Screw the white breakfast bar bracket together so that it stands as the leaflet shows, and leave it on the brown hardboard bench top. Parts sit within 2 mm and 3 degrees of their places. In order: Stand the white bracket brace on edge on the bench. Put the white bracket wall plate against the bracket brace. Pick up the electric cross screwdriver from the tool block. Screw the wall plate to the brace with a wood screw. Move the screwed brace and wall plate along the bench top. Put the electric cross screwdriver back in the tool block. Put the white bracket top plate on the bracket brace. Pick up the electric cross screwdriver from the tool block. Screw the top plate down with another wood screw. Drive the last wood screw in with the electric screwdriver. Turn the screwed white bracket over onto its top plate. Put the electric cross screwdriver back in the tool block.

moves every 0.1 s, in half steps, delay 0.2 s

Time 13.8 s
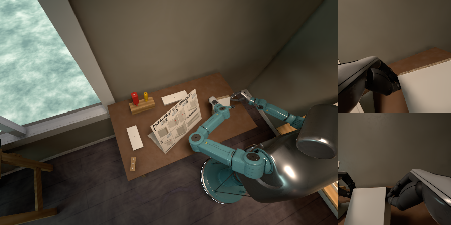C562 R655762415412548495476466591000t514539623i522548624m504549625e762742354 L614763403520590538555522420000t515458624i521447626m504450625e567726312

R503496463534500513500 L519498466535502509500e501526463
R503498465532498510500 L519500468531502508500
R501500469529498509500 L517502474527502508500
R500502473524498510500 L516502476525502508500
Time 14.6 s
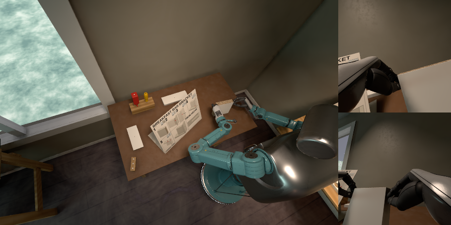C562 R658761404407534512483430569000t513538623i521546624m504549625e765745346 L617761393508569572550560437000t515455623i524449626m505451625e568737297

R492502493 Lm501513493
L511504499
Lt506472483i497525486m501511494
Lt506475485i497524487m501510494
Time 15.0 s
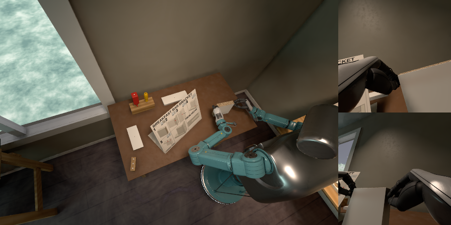C562 R659761403406532514484426565000t513538623i522547623m504549625e765746345 L618761392508565576549564440000t514451621i521450625m504452624e568738296

Lt504480489i498520491m501508496
Lt503484490i498517492m499506496
R491500495 L511502499500502500500t501490493i499513494m498503498
Lt501495496i501510496m499501499
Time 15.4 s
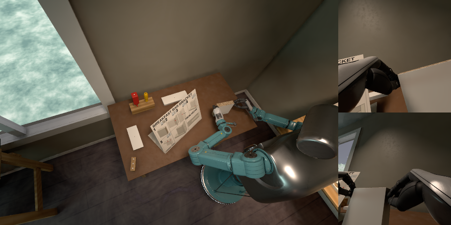C562 R659761403406532514484426565000t513539623i522547624m504549625e765746345 L618761392509565576549563440000t514452622i521448626m505452624e568738296

R492502491504498501500 L510502495504504499500t500503500i501503499m500498501
R494502487508498502500 L515504492506504500500t500506501i500501500m499497502
R494504487508500502500 L516504490508504501500t499505501
R494504487508500502500 L516504490510504501500
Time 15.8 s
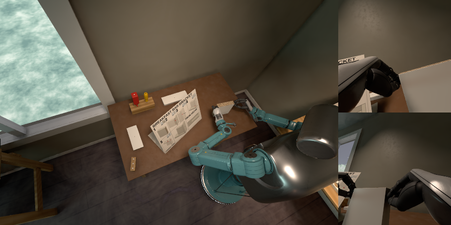C562 R659761402406531514484424563000t513538623i522547623m504549625e765746345 L618762391508563577549565442000t514454621i523448626m503451624e568738296

R494504486510500503500 L514502490510504503500i499503499
R494504486510500503500 L513502492508502502500t502486494i498514494m501505497
L512502495506502500500t504471485i497524488m502511494
L513502500503504499500t506465479i496529483m502514492
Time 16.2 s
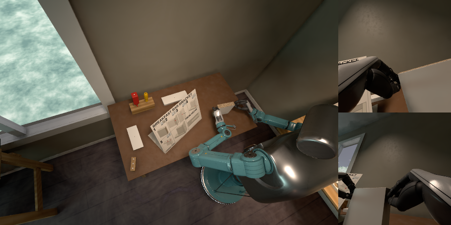C562 R660762400405528517487419558000t513538623i522547624m504549625e765747343 L619762389506558581547570447000t514456621i523448626m503450625e569740293

L513504500t504476486i497523488m502509495
Lt504484491i499518491m502507496
Lt502491495i501513495m500505498
R490500497 L506500500t502499498i502507498m502502499
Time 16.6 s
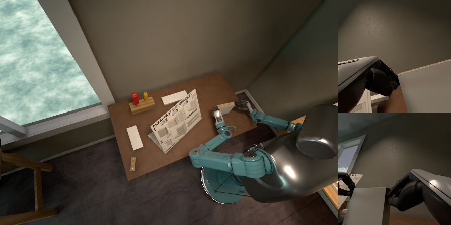C562 R660762399405527517487419557000t513539623i522547624m504549625e765747343 L619762389507556582547571447000t512449619i520450625m502451624e570740293

R490496497 L510494501t500507501i501502500m501500501
R486494491500498500500 L518492497t498511503i498495502m501499501
R486492485 L512488489501502498500t498509502
R483492474500496500500 L508490475i501496501e492496493
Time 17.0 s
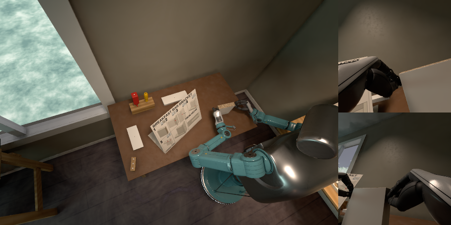C562 R660761399405528517486419557000t513538623i521545623m504549625e765747343 L618762388507557582547571447000t514452618i523452625m503451625e569740293

R481492460 L502494461501500498500t498508502
R478496451500496500500 L501496452500498500500t498508502
R477496447499494502500 L499496445
R478498451i501506502 L499498449503500499500t497505501
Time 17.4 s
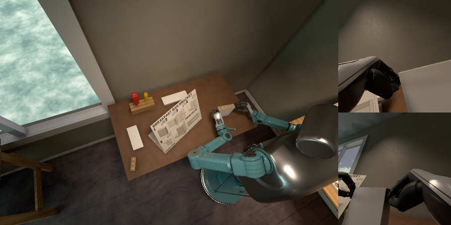C562 R658760394405528515485419557000t512538623i521545623m504549625e766748341 L617761383505557582548570448000t514454618i523448626m503452625e567739290

R479502460499496502500 L500500460503500499500t499496498i500506498m500502498
R483504474 L503504476501500498500t501479490i497518492m501508495
R488506486 L507506490t504467480i497526486m501513492
R492506493 L507506498t504471482m502512493
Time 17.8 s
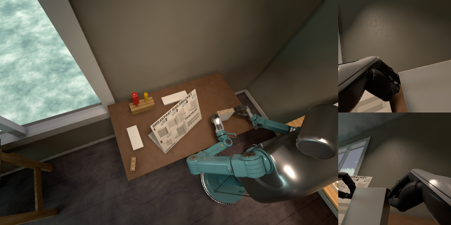C562 R655761386405528513484419557000t512538623i521545622m504549625e766749337 L615761373503557582549571449000t512457619i523450625m503451625e565738283

Ri501504502 Lt504478487i504517492m501510494
R496502499 L504502499t500515503i505493503m498500501
R502502501 L498502499t501512503m499500501
R508500502 L490502497t501511503i506494502m500499501
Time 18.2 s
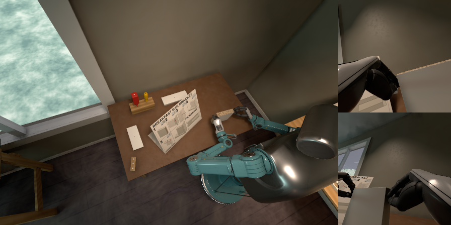C562 R655762385405527513484419557000t513539623i522548624m504549625e766750337 L615762372504557582549571449000t509455618i518452625m503449626e565739282

R513500504 L485500495t501507502i502499501m500499500
R515500505t502516494i499490496m501495497 L485498495e487486496
Rt504531484i497480489m501489493 Lt502502502i499500500m500500499e491490501
Rt505534480i496478487m501488492
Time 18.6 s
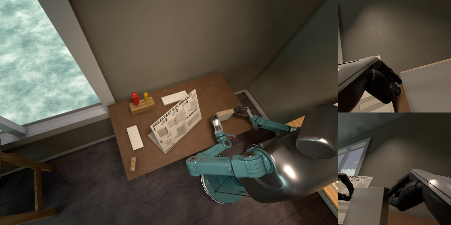C562 R657762385405528512484419557000t513540623i523551625m504549625e767749337 L613762371504557582549570449004t511467621i523448626m504449626e564737281

Rt504524487i497485492m500491495 Lt503498500i499506498m500503498
Rt503515492i500490495m499493496 Lt504481493i498517493m501508496
R502496501t503510494i501494497m499495497 L498496499t504474490i497520490m501509495
R504476501t500494501i501507503m498509502 L496478499t501493499i498499500m500493502
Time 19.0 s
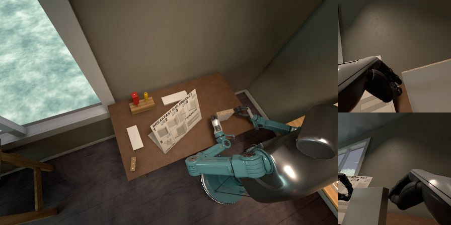C562 R658762386405528512484419557000t513546620i522546623m505550625e768748337 L613762371505557582549570449000t514463621i523454624m504452624e563736281

R508456502t499462507i502535508m498536505 L492456498t500524507i499469507m498463506
R510448503t497446504i502554503m497550502 L490448497t499551504i502448504m499448503
R510452503t501448500i501548498m501544498 L492452498t501549501i501452500m501459500
R506470502i498530495 L496470499t501532497i499467495m502478497
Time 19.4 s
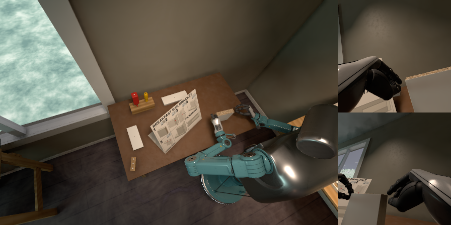C562 R659756386405528512484419557026t512528625i526565629m502572629e769747337 L611756371504557582549570449019t513469624i523439628m503432629e561735281

Rt502488498i496512497 L498488499t502512497i498485496m501489497
Rt501497499m501502499 Lt501504499
Lt501500500
Rt501501501i499500500 Li499500500
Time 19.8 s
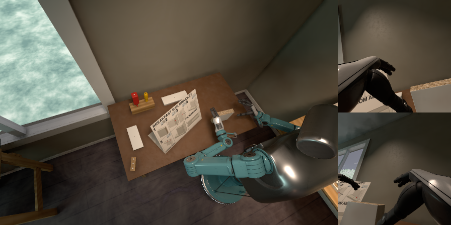C562 R660751386405528512484419557096t513488623i524605625m503605626e772746337 L611751371504557582549570449096t514510623i522397625m504398626e559732280

B500502500
Ri499499500 B498507500
B496514500
Rm501499499 B494522501
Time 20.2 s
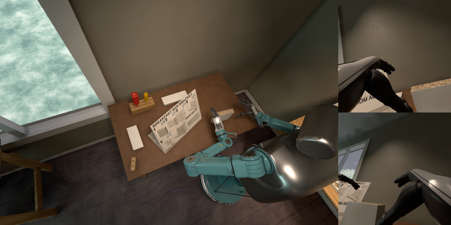C562 R659751386405527512484419557096t514488623i522605624m504605626e771746336 L610751371504557582549570449096t515511623i521396625m504395625e559732280

Rt501501500 B492529501
B490536501
B488542501
B487547502
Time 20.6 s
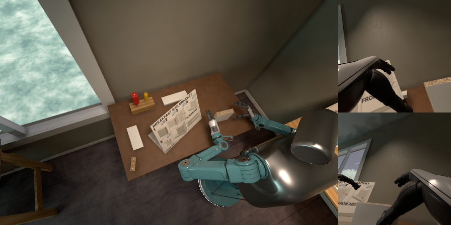C562 R650751380405527512484419557096t515489623i521604625m504604625e764746331 L601751364504557582549570449096t515511623i521396625m504395625e551732274

B486552502
B484557502
B483561502
B483563502
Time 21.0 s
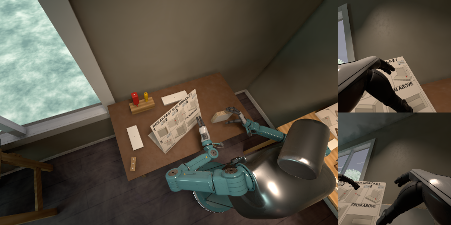C562 R628751365405527511483419556096t515490623i521604625m504604625e740746316 L579751349504557582549570449096t515511623i521396625m504395625e528732258

B482565502
R500500500 B481567502
B481567502
B482567502
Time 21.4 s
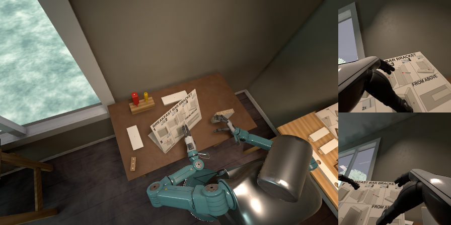C562 R605751350404528511483419556096t515490623i521604624m504604625e721746304 L557751334503557582550570449096t515511623i521396625m504395625e510732245

B482566502
B483563501
B483560501
B484557502
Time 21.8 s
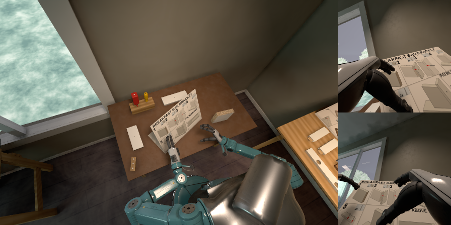C562 R579751332404528510483419556096t515490623i521604625m505604625e696746286 L531751316503557582550570450096t515511623i521396625m504395625e484732226

B485553502
B487548502
B489542501
B490536501
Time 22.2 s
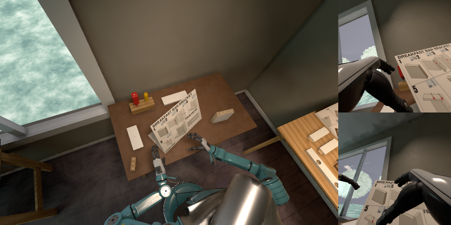C562 R558751317404528510482419556096t515490623i521604624m505604625e674746271 L509751300503557582550570450096t515511623i521396625m504395625e463732210

B492530501
B494523501
B496515500
B497508500
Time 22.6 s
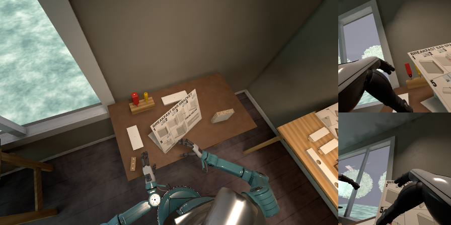C562 R544750307404528510482419556096t515490623i521604625m505604625e657746261 L495751290502557582550570450096t515511623i521396625m504395625e447732198

hold
hold
hold
hold
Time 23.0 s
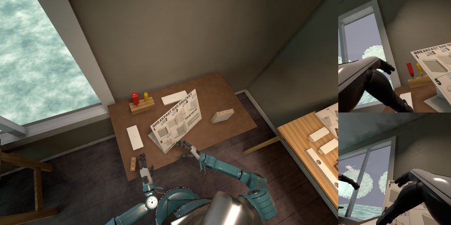C562 R542751305404528510482419556096t515490623i521604624m505604625e656746259 L494751289502557582550570450096t515511623i521396625m504395625e445732197

hold
L495496509498506506500
L490492518496512513500
L483488528493518521500
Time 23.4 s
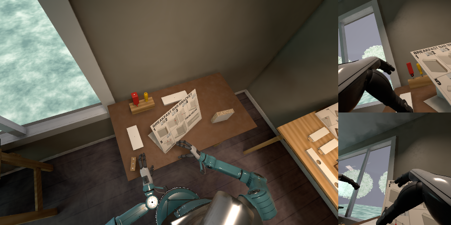C562 R542751306404528510482419556096t515490623i521604625m505604625e656746259 L494751289502557582550571450096t515511623i521396625m504395625e445732197

L479486533490522526500
L478484537489524528500
L480482538491524529500
L479482540492524527500
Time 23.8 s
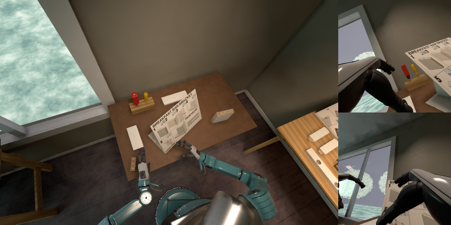C562 R542751306404528510482419556096t515490623i521604624m505604625e656746259 L490749295503562578530574440096t515511623i521396625m504395625e440725198

L477484539489526528500
L478486537489526528500
L478490537491524529500
L480496538491524529500e487460521
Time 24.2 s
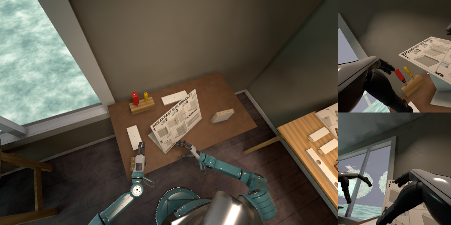C562 R542751306404528510482419556096t515490623i521604625m505604625e656746259 L485745304504569573500573431096t515511623i521396625m504395625e435714200

L479500540489524528500
L477504539489524528500
L480510538489526528500
L480516538489526528500
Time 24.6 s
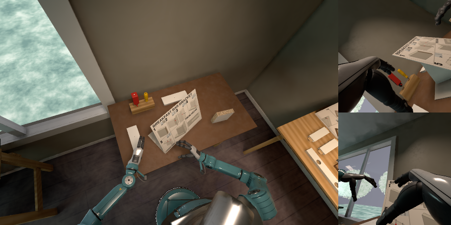C562 R542751306404528510482419556096t515490623i521604625m505604625e656746259 L481745312501574567473565429096t515511623i521396625m504395625e433706205

L480520538489524528500
L478526537491524529500
L478530537491524529500
L480538538489524528500
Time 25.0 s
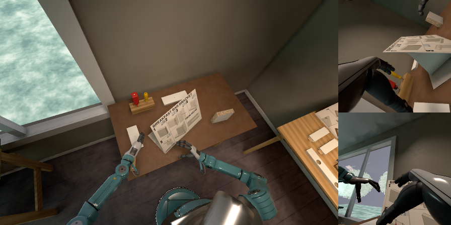C562 R542751306404528510482419556096t515490623i521604624m505604625e656746259 L476750320497578562447551432096t515511623i521396625m504395625e433700214

L480540538489524528500
L478544537489524528500
L478548537489524528500
L480550538490524530500
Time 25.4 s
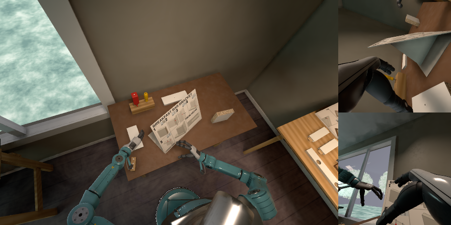C562 R542751306404528510482419556096t515490623i521604625m505604625e656746259 L472757327492581558429536440096t515511623i521396625m504395625e436695223

L480550538490524530500
L480548536489522528500
L481548534490520526500
L485538527493518521500
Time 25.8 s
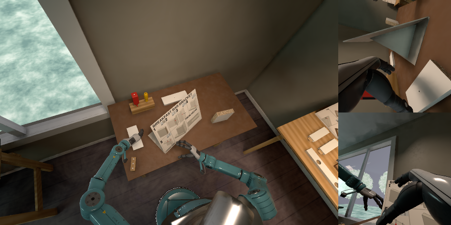C562 R542751306404528510482419556096t515490623i521604625m505604625e656746259 L467769336484582554412513454096t515511623i521396625m504395625e446696239

L490526520495512515500
L493514510497506510500
hold
hold
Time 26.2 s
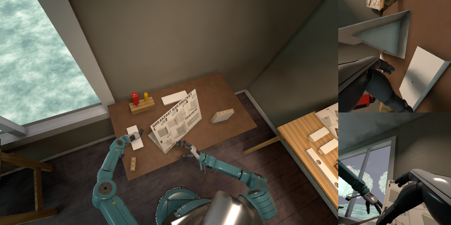C562 R542751306404528510482419556096t515490623i521604624m505604625e656746259 L465775340479582553407501462096t515511623i521396625m504395625e452699246

hold
L497516503t500495501i500505501m500503500
L495534509t500493502m500502500
L496544511t500481503i500512503m500506501
L496542511t500499500i500501500m500503500
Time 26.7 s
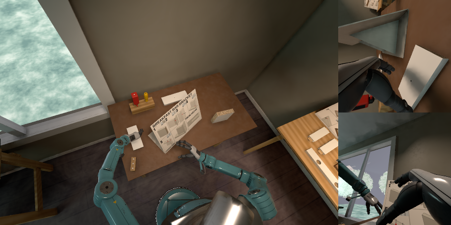C562 R542751306404528510482419556096t515490623i521604625m505604625e656746259 L464776340479582553407500463096t515509624i521397625m504396625e453700247

L496536511500498500500t500491501i500506501m500504500
L495528509t500508498i500496498m500500499
L499516504i500496499
Lm500499500
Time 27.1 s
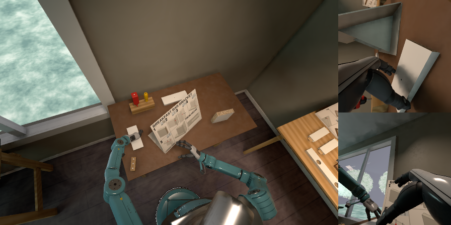C562 R542751306404528510482419556096t515490623i521604624m505604625e656746259 L463785343479582552407500462082t515500626i521404626m504401625e461709250

L500500500
hold
hold
Lt500494500i500505500m500505500
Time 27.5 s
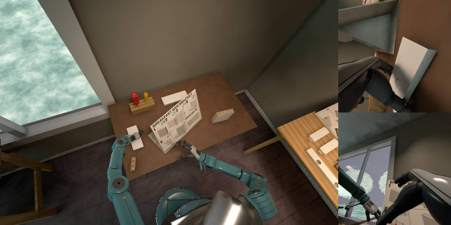C562 R542751306404528510482419556096t515490623i521604624m505604625e656746259 L463787343478582552408500462090t515505624i521400625m504400625e463712251

hold
Lt500494500i500504500m500505500
Lt500495500i500504500m500505500
Lt500494500i500504500m500505500
Lt500494500i500504500m500505500
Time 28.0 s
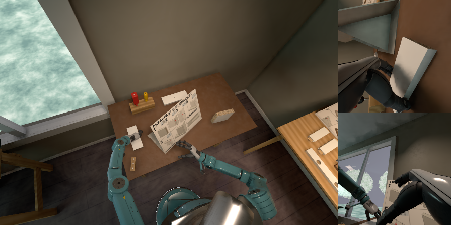C562 R542751306404528510482419556096t515490623i521604624m505604625e656746259 L463787343478582552408500462079t515499624i521406626m504406625e463712251

Lt500499500i501500500m500501500
Lt501483500i500510501m500506500
Lt502465496i499522499m500512499
Lt503452490i499531497m500517498
hold
Lt503452488i499531496m501518497
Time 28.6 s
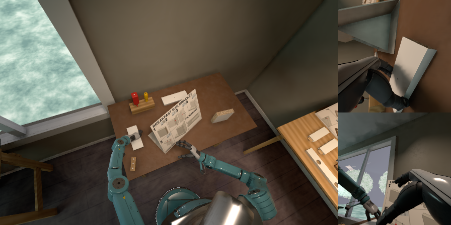C562 R542751306404528510482419556096t515490623i521604624m505604625e656746259 L463787343478582552408500462070t515495624i521410626m504409625e463712251

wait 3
R492478506499496502500 L500476500
R484454512496490505500 L500452500
R476430517493484508500 L498434499501500498500
R470416522493482510500 L501426496500500494500
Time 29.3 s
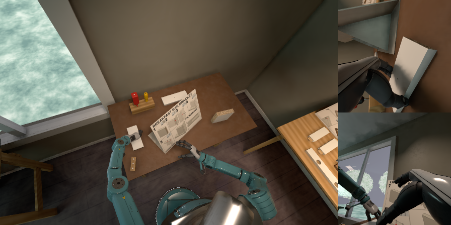C562 R542749306404527509482419556096t515490623i521604625m505604625e656746260 L463785343478582552408500462069t515494625i521410626m504409625e462710250

R467406525492480512500 L504418493499500483500
R465402525492480512500 L509414486498500474500
R464402526492478512500 L510414482496498465500
R462402528492478512500 L510416480496498461500
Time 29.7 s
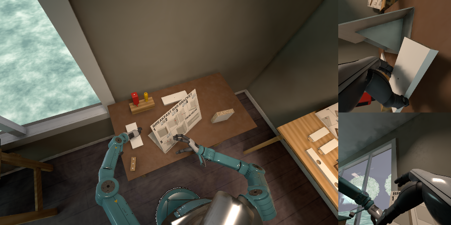C562 R535729311402519493481421558096t515490623i521604624m505604625e651739277 L464768342485584552408507462069t515494625i521410626m504409625e451696246

R461404530489478513500 L510418480496498461500
R459406529489476513500 L510418480496498461500
R457406530491474514500 L510418480498498461500
R454408532491474516500 L511420478498498461500
